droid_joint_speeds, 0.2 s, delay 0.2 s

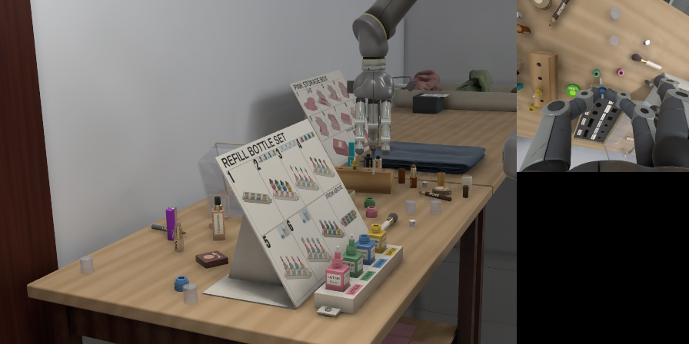R joints 10 20 -4 116 -9 53 -139, 512 -99 176, -1 5 -100, -30 95 5, 5, tips 0 -16 176, 30 95 176, 0 12 178, -30 102 173. Torso joints 749. Base. Camera -64 1630 543, 45 -86 -24, -89 -46 -3

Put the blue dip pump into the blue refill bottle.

[-0.32, -0.18, 0.20, 0.22, -0.06, -0.09, 0.28, 1.00, 0.000, 0.000, 0.000, 0.000, 0.000, 0.000, 0.000, 0.000, 0.000, 0.000, -0.006, 0.003, 0.000, 0.000, 0.000, 0.00]
